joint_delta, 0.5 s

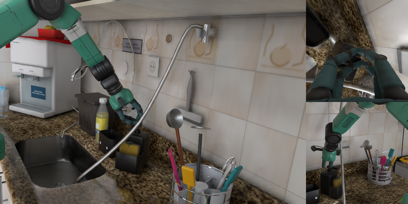R joints -64 47 88 -54 22 94, 426 565 179, 50 30 -81, 80 19 56, 0, tips 18 -6 146, 18 7 146, -18 13 148, -18 3 141. Torso joints 906. Camera 621 -403 486, -13 97 -22, 98 16 9

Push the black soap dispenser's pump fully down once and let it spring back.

R504516495489490511500t500503499i500496498m500490496r500494504 T499
